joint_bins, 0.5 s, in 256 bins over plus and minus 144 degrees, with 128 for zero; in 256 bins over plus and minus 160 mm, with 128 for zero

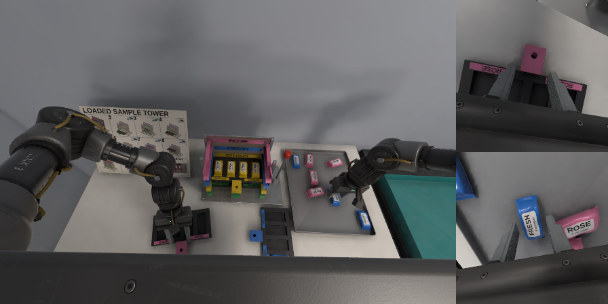R joints 70 55 -116 94 -48 -13 124, 415 -433 38, 0 0 -100, -3 100 0, 43. L joints 69 24 -125 109 -53 -1 0, 241 174 48, -49 -8 -87, -16 99 -1, 50. Torso joints 937. Base. Head 1 56. Camera 121 1 771, 56 1 -83, 2 -100 0

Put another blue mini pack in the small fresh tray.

127 128 128 127 129 128 127 54 128 128 128 128 128 128 128 115 128 128 128 128 128 128
